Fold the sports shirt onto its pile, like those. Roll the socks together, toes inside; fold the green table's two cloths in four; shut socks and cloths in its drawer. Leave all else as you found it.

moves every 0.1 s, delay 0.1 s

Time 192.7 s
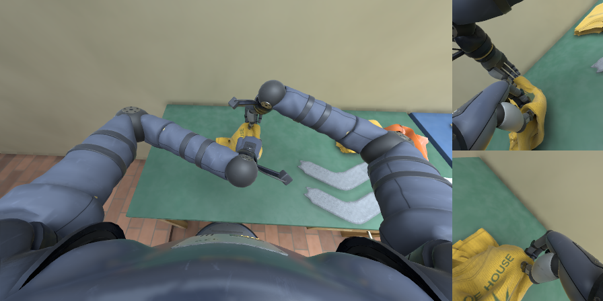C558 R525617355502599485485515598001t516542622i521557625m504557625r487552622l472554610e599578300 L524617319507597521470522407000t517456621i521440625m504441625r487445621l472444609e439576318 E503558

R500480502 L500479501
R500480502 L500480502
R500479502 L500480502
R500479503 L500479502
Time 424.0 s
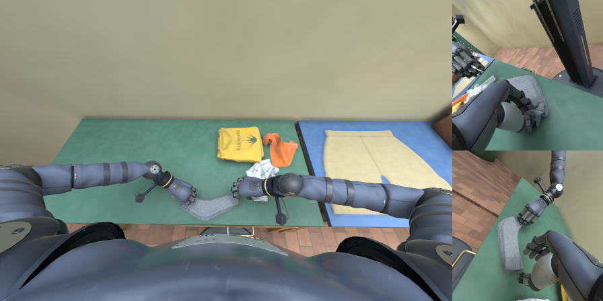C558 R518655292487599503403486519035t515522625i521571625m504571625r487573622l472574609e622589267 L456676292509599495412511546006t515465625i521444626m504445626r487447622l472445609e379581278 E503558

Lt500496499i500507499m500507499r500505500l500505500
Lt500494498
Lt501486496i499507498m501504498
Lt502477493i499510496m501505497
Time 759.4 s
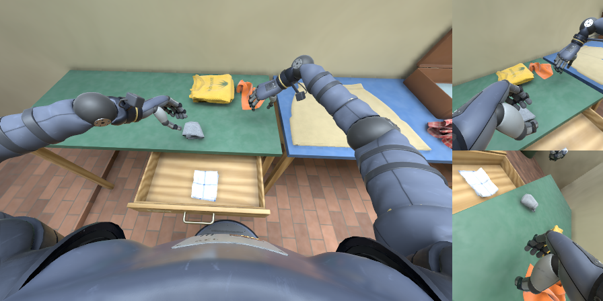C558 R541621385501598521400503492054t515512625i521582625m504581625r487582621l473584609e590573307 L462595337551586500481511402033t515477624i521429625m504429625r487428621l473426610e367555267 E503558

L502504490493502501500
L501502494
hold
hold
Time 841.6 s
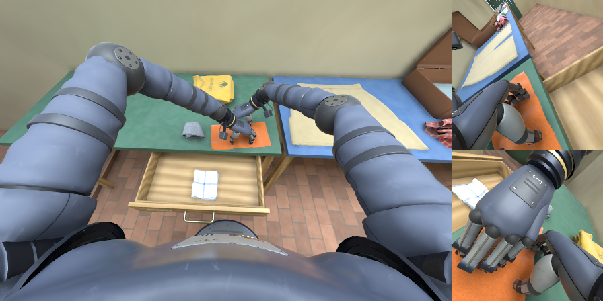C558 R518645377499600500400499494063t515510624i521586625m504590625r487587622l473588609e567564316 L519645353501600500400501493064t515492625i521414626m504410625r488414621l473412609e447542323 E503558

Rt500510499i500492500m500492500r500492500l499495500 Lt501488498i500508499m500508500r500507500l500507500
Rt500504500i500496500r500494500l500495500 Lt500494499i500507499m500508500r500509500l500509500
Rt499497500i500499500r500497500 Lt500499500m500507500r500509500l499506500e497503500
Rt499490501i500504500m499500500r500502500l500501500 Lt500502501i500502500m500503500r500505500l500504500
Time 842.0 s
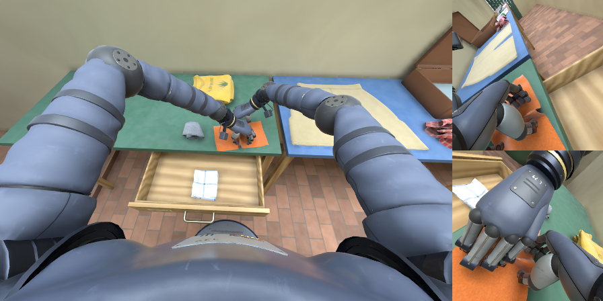C558 R518645377499600500400499494039t516524623i521575625m504581625r487579622l472582609e567564316 L519645353501600500400501493039t515475623i521424625m504419625r488421621l473419610e446543323 E503558

Rt499493501i500502500m500497500r500499500l500499500 Lt500505501i500500501m500502500r500501500l500501500e494505500
Rt499491501i500503500m500498500r500501500l500501500 Lt500509501i500497501m499500500r500496500l500498500
Rt500495501i500499500m500499500r500499500l500499500 Lt500507501i500498500m500502500r500498500l500499500
Rt500501500r500494500l500494500 Lt500507501m500502500l500499500
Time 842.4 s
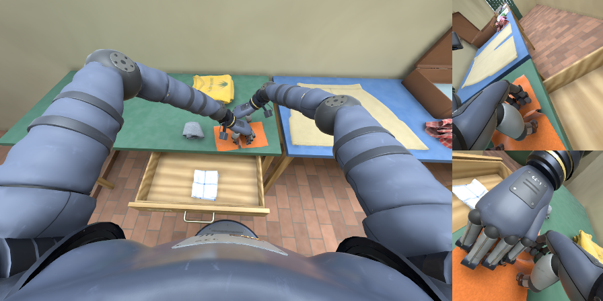C558 R518645377499600500400499494044t515519624i521578625m504578625r487579622l473581609e567564316 L519645353502600500400502493039t515478624i521425625m504422625r488424622l473422609e444544323 E503558

Rt500507500i500496500m500499500 Lt500503500i501500500m500501500
Rt501512498i500494499m500497499 Lt500498500i500501500r500505500l500505500e495505500
Rt501517497i500491499m500496500 L499502500t501490499i500505500m500501500
R499502500t501516497i500492499m500495500r500498500l500498500 L499502500500500499500t501484497i500508499m500503499
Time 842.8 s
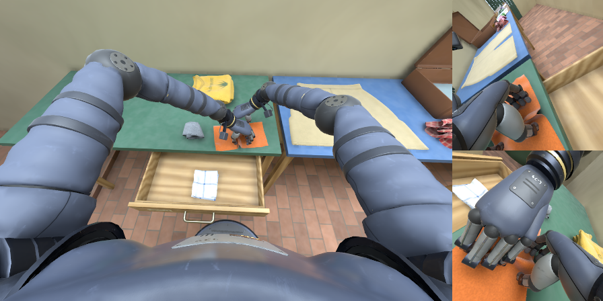C558 R518645377499600500400499494039t515522624i521575625m504577625r487573622l472575609e567564316 L519645353501600500400501494042t515481624i521424625m504423625r488424622l473422609e443545324 E503558

R499501500500499501500i500493499m500495500r500497500l500497500 Lt501483497i500508499m500504500r500502500l500502500
Rt500507498i500494499m500495499r500495500l500495500 Lt501487497i500508499m500505499r500503500l500503500
Rt500505498i500495499m500495499r500495500l500495500 Lt501492498i500507499m500505500r500504500l500504500e495505500
Rt500505499i500495500m500495500r500495500l500495500 Lt501494499i500506499m500505500r500505500l500505500
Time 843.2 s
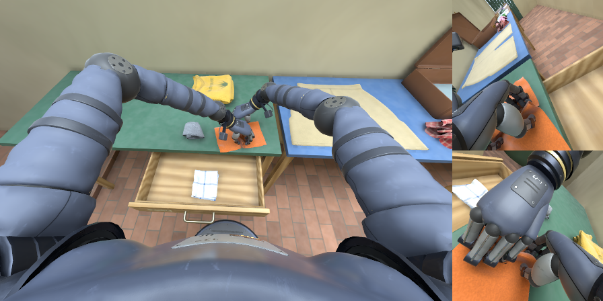C558 R518645377498600500400498493016t516538621i521566624m504571624r487570622l472572609e567565316 L519645352502600500400502493020t516465621i521432624m504427624r488429621l473427609e442546323 E503558

L499501500i500505499m500504500r500504500
Rt500503500i500496500m500497500r500497500l500497500 Lt500496500i500504500m500504500r500504500l500504500
Rt500504499i500496499m500497499r500497500l500497500 Lt500496499i500504499r500503500l500503500e495505500
Rt500505499i500496499m500496500r500497500l500497500 Lt500496499i500504500m500503500r500503500l500503500
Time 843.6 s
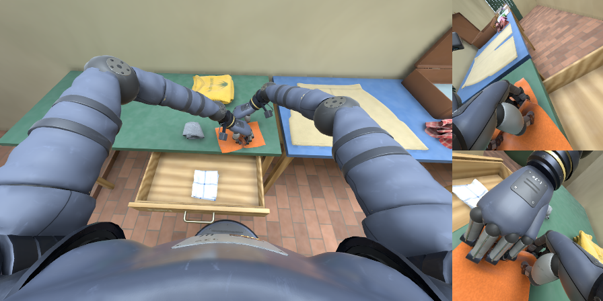C558 R518645377498600500400498493008t516541620i521562624m504567624r487565622l472567609e567565316 L519645352502600500400502494010t516459621i521438624m504432624r488434621l473432609e441547323 E503558

R500501500500500501500i500496499m500497500l500497500 Lt501496499i500504500m500504500r500503500l500503500
Rm500497500r500498500
Rt500505498i500496499m500497499r500498500l500498500 L500501500499500499500t501495499i500505499m500503499r500503500l500503500
Rr500498500l500498500 Lm500503499r500503500l500503500e495505499
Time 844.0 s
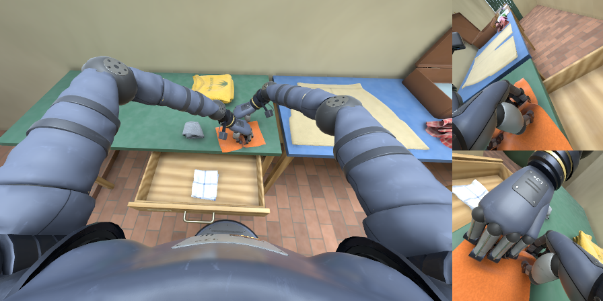C558 R518645377497600500400497493004t516543621i521560624m504564624r487562622l472564609e568564316 L519644353502600500400502493005t516458621i521440624m504436624r488438622l473436610e440547323 E503558

R500500501r500498500 Lt501494498i499505498
Rt500505499m500498500 Li499506498m500502500r500502500l500502500
Lt501494498
R500501500i500496499
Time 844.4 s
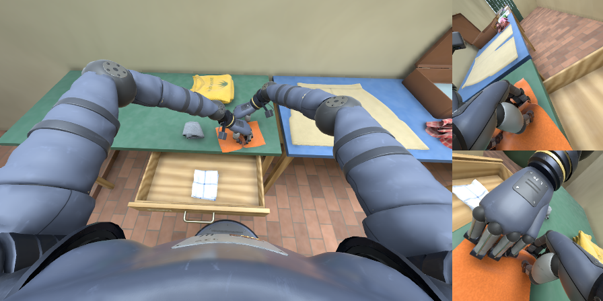C558 R518645377497600500400497493003t516543620i521559624m504562624r487560622l472562609e568565316 L519645352503600499400503494003t516457621i521440624m504438624r488440622l473438610e439549323 E503558

Rt500506498i500495499m500497500r500499500l500499500
Lt501493498m500502500r500501500l500501500
Ri499494499
Rm500497499r500499500l500499500 L500501500
Rt500507498i499494498l500498500 Li500507498r500502500l500501500
Ri500494498m500497499r500498500 Lt501493497
R500500501 L500500500
R500496501t501508497i500493498m500496499 L500496500m500502499
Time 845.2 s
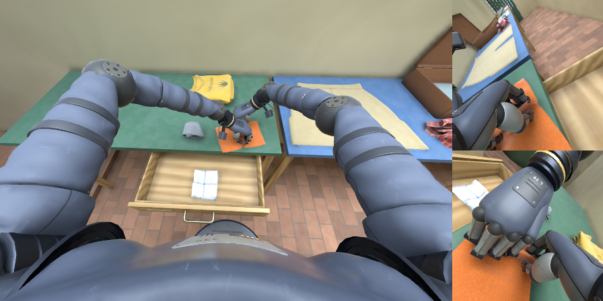C558 R518645377497600500400497493002t516543622i521559625m504562624r487557622l472559609e568565316 L519645353503600500400503494002t515457621i521440624m504439624r488442622l473440610e439549323 E503558

R500492500 L500492500e495497499
R501489500l500499500 L500489500e494495500
R501488500r500499500 L500488500e497495500
R500489500 L500488500
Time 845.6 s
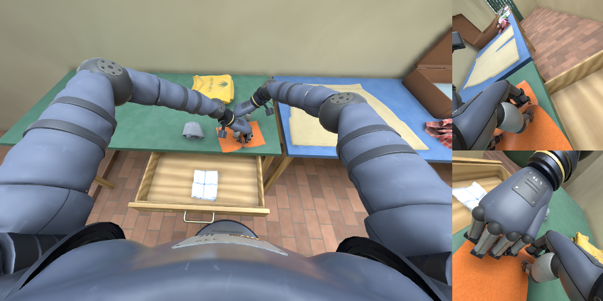C558 R518642377497600500400497493001t516543622i521559625m504560624r487557622l472558609e569562316 L519642352503600499400503493002t516457621i521441624m504440624r488443622l473440610e437548323 E503558

R500489500i499492497 L500489500
R500489500 L500489500
R500488500 L500488500e495494499
R500488499 L500488499e495494499
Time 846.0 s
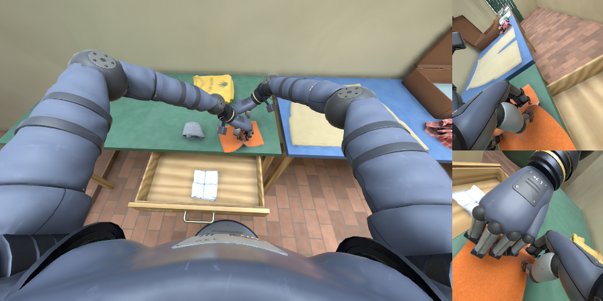C558 R518637377497600500400497493001t516543622i520559625m504560624r487556622l472558609e571559316 L519637352503600499400503494002t516457621i521441624m504440624r488443622l473440610e436545323 E503558

R501488498499501500500t501509497 L501487499e496493499
R502487498 L502488499500501500500
R502487499 L502488498
R502488499m500497499 L501488498
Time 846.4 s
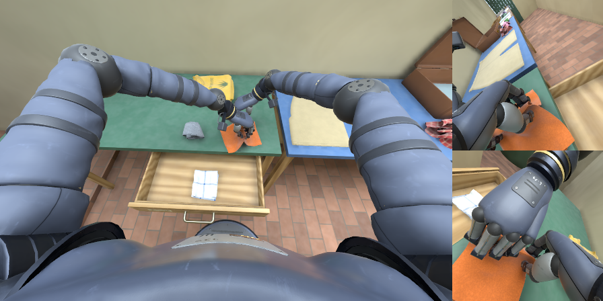C558 R519632376497600499400497494001t516544622i520559625m504560624r487556622l472558609e573555316 L519632352503600500400503494002t516457621i521441624m504440624r488443622l473440610e435542322 E503558

R501488499500501500500 L501487499
R501487498 L501488499
R501487498 L501487499500501500500
R502487499 L501487498
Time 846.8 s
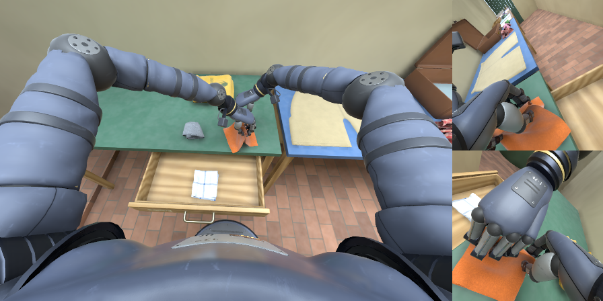C558 R519626376497600499400497495001t516544622i520560625m504560625r487556622l472558609e576550316 L520626351503600499400503494002t516457621i521441624m504440624r488443622l473440610e435538322 E503558

R502488499 L501488498
R502488499 L501488499
R501488498500501500500 L502488499
R501487498 L502487499500501500500
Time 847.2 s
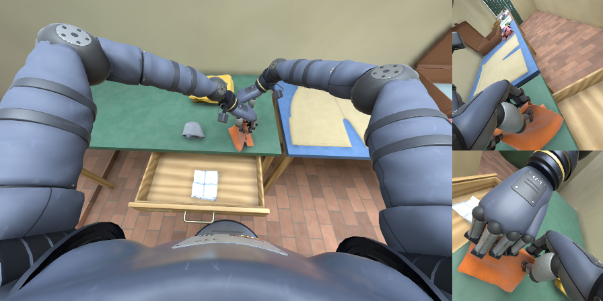C558 R520621375497600499400497495001t516544622i520560625m504560625r487556622l472558609e578547315 L520621351503600499400503495002t516457621i521441624m504440624r488443622l473440610e434534321 E503558

R502487499 L501487498
R502488499 L501488498
R501488499 L501488499
R501487498 L501487499
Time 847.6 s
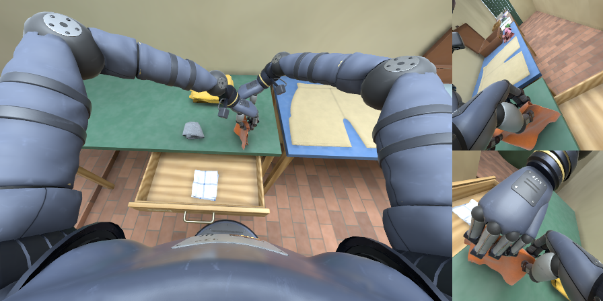C558 R521616375497600500400497496001t516544622i520560625m504560625r487556622l472558609e580543314 L521616350503600500400503496002t516457621i521441624m504440624r488443622l473440610e434530321 E503558

R501488498500501500500 L501489498
R501493499 L501493499
hold
hold
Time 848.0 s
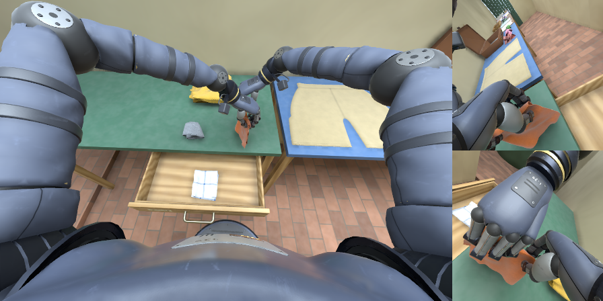C558 R521612375497600500400497497001t516544622i520560625m504560625r487556622l472558609e582540314 L521612350503600500400503496002t516457621i521441624m504440624r488443622l473440610e434527320 E503558

hold
hold
hold
L499500499
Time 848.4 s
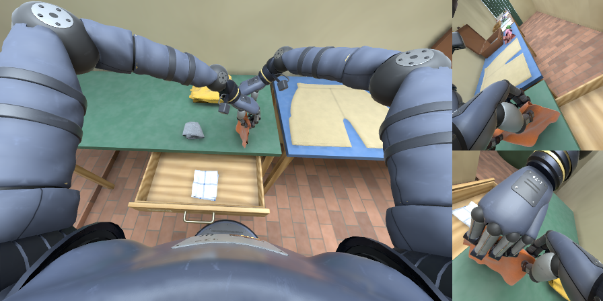C558 R521612375497600500400497497001t516544622i520560625m504560625r487556622l472558609e582540314 L521612350503600499400503496002t516457621i521441624m504440624r488443622l473440610e434527320 E503558

hold
hold
hold
hold
